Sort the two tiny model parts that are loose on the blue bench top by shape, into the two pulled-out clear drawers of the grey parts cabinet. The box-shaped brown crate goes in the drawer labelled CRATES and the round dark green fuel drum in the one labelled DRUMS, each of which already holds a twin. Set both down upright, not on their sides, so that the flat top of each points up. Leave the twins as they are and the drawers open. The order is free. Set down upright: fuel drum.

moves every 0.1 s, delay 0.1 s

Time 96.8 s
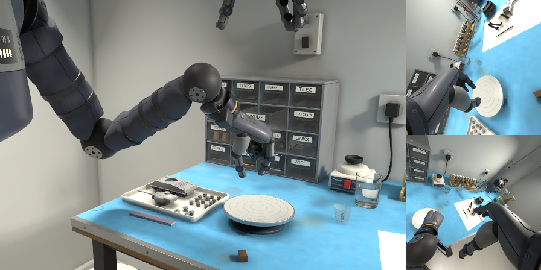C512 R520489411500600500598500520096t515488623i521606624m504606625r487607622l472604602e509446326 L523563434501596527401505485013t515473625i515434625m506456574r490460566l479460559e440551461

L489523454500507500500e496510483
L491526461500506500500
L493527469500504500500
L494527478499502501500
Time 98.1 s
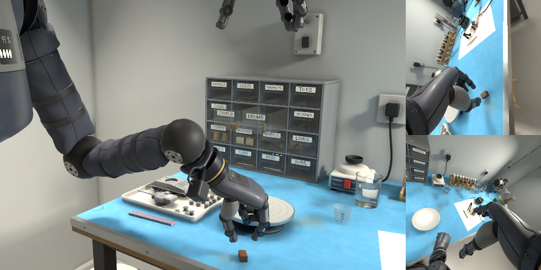C512 R520489411500600500598500520096t515488623i521606624m504606625r487607622l472604602e509446326 L518583411503596527400504495013t515473625i515434625m506456574r490460566l479460559e435558450

L500502501
L500505501
L499510501500500499500
L499513501
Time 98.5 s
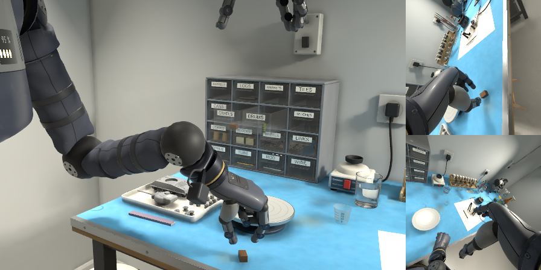C512 R520489411500600500598500520096t515488623i521606624m504606625r487607622l472604602e509446326 L518586411503596527400505495013t515473625i515434625m506456574r490460566l479460559e433558450

L499514501
L499513500t500495500i500503500
L500510500t500494500i500504500
L500506500t500494500
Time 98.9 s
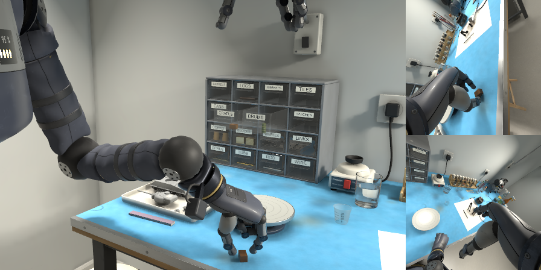C512 R520489411500600500598500520096t515488623i521606624m504606625r487607622l472604602e509446326 L517591412504596527400505495009t515470625i515436625m506456574r490460566l479460559e431558450

Lt500495500i500504500
Li500504500
Lt500499499i500502500
Lt501495499i501504499r500500499
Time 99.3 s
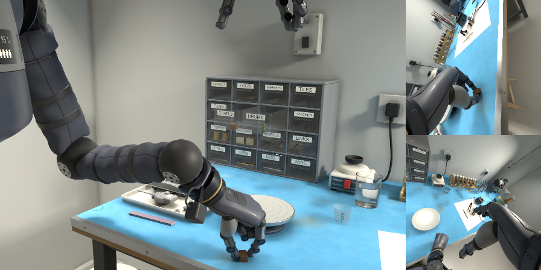C512 R520489411500600500598500520096t515488623i521606624m504606625r487607622l472604602e509446326 L517592412504596527400505495004t515467625i515439625m506456574r490460566l479460559e431558450

Lt501490497i501508497m500500497r500500497l500500498
Lt501493498i501505498
L500500500i500504499m500500497r500500497l501500497
Lt500495499m500500497r500500497
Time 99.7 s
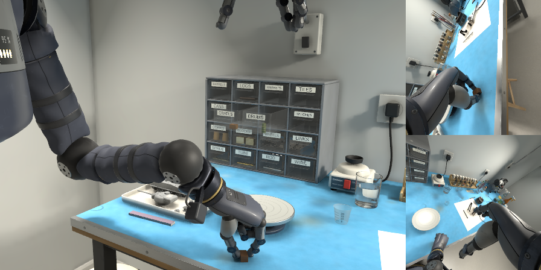C512 R520489411500600500598500520096t515488623i521606624m504606625r487607622l472604602e509446326 L517592412504596527400505495002t515465624i516440625m506456571r490460563l479460557e431558450

L500499500m500500497l501499498
L500495501m500500497r500499498l500499498
L500489502
L500481506500498500500
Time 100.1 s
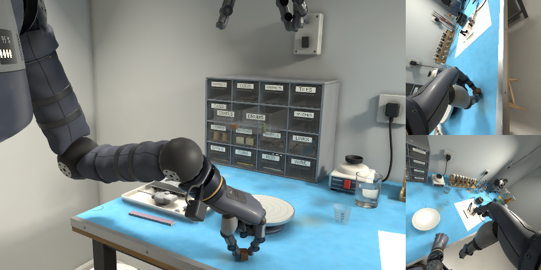C512 R520489411500600500598500520096t515488623i521606624m504606625r487607622l472604602e509446326 L517589412504596527400505495002t515465624i516440625m506456568r490459561l479459554e432558451

L501474512500496500500e507495507
L501470522500495500500
L502470532500495500500
L502472541500494500500
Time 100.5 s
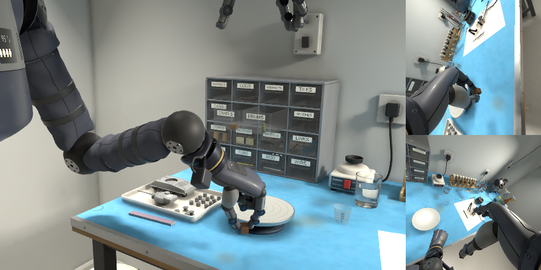C512 R520489411500600500598500520096t515488623i521606624m504606625r487607622l472604602e509446326 L518577421502596527401506488002t515465624i516440625m506456568r490459560l479459554e434555456

L502474547500493501500
L503475549500493501500
L503476549501493500500
L503476549501493500500e499485525
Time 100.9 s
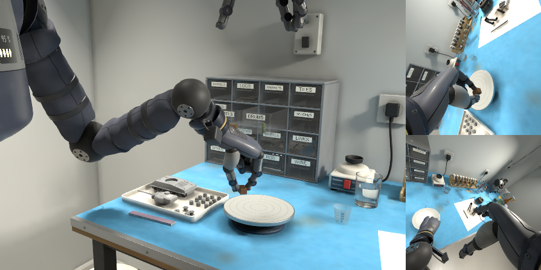C512 R520489411500600500598500520096t515488623i521606624m504606625r487607622l472604602e509446326 L519566443499596527403505478002t515465624i516440625m506456568r490459560l479459554e433551465

L503476549500493500500e500484525
L503475549500493500500
L502476549500493500500t501495498i501505498m500500499r500499499
L502476549501493500500t501496499
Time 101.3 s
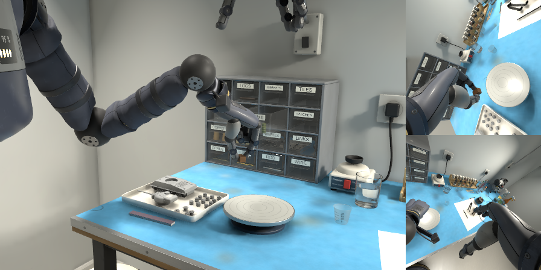C512 R520489411500600500598500520096t515488623i521606624m504606625r487607622l472604602e509446326 L520555465496596526406505467002t515465624i516440625m506456568r490459560l479459554e433544475

L503475549501493500500t501495499
L503475549500493500500t501495499
L503475549500493500500i500504499
L502476549501493500500t501494498l500500499
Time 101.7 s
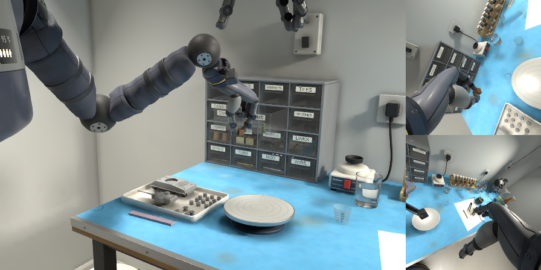C512 R520489411500600500598500520096t515488623i521606624m504606625r487607622l472604602e509446326 L521544486493596526410505457002t515465625i516440625m507456567r490458560l479459554e434536483

L502476549501493500500
L503477549500493500500t501494498i501506499m500500499r499500499
L503479549500494500500t500495499i501505499
L502484549501495500500i501507498
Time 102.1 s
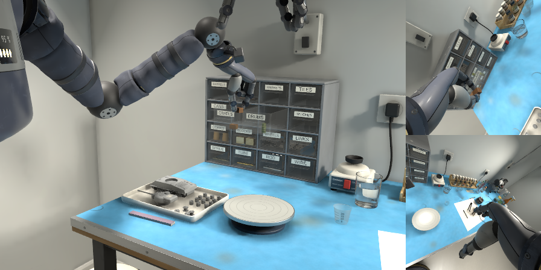C512 R520489411500600500598500520096t515488623i521606624m504606625r487607622l472604602e509446326 L522534508490596525414504448002t515465624i516440625m507456566r490458559l478459553e437529488

L502489549501495499500t500493498i501508498m500500499r500499499l500499499
L502495548500496499500t501491497i501508497m500499498r500499498
L502499545500497500500t501490497i501509497l500499498
L502502537501498500500t501489496i501510496m500499498r500499498
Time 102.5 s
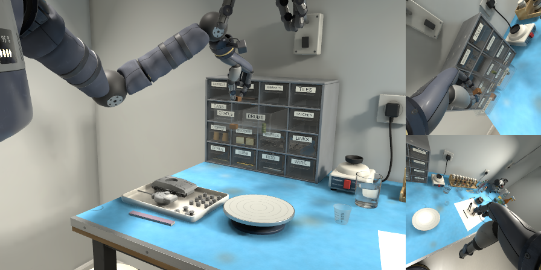C512 R520489411500600500598500520096t515488623i521606624m504606625r487607622l472604602e509446326 L523531530488596524418504443002t515465624i516440625m507455565r490458557l478458552e439522492

L502504527i502510497
L501505515
L500504506t501492498i501508498m500500499
Lt501496499i501505498
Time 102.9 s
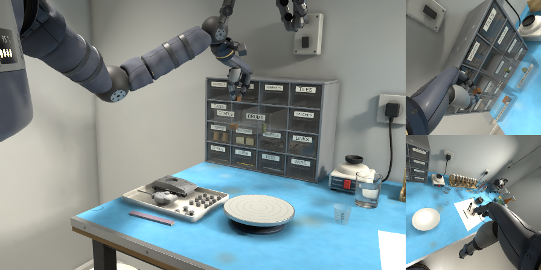C512 R520489411500600500598500520096t515488623i521606624m504606625r487607622l472604602e509446326 L524533538488596525418505443002t515464624i516440625m507455563r490457556l478458551e439521492

L500501500500499500500t500497499m500501501r500501501l501501501
Lt501496499i501504499m500501502r500501502l501501502
Li500504499m500501503
Lr500500502
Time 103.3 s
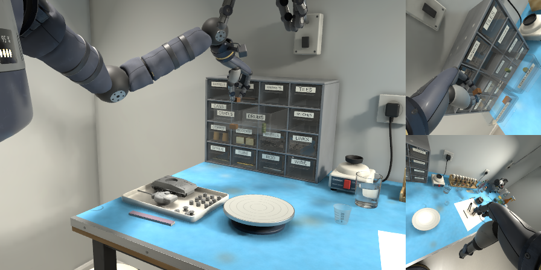C512 R520489411500600500598500520096t515488623i521606624m504606625r487607622l472604602e509446326 L524534538488596525419505442003t515465624i516440625m507456565r490458558l478459553e440521492

hold
hold
L500503500
L499507500
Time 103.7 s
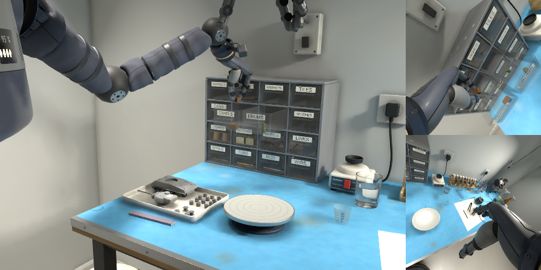C512 R520489411500600500598500520096t515488623i521606624m504606625r487607622l472604602e509446326 L524534538488596525419505442002t515465624i516440625m507456566r490458559l479459553e439521492

L499514500
L499520499
L499526499
L500528500
